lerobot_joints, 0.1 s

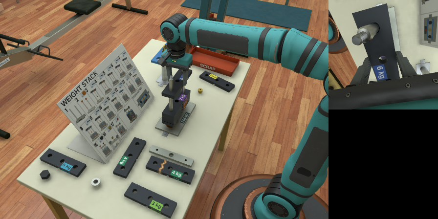R joints -32 -4 104 -1 84 78, 517 284 210, -5 -5 -100, 72 69 -7, 54. Base. Camera -282 629 914, 67 -24 -71, -34 -94 0
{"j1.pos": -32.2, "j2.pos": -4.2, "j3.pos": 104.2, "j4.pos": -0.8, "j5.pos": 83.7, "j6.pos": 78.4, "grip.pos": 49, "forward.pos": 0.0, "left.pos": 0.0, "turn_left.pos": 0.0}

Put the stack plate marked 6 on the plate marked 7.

{"j1.pos": -32.3, "j2.pos": -3.5, "j3.pos": 107.4, "j4.pos": -1.1, "j5.pos": 80.6, "j6.pos": 78.6, "grip.pos": 44, "forward.pos": -0.2, "left.pos": 0.1, "turn_left.pos": 0.0}
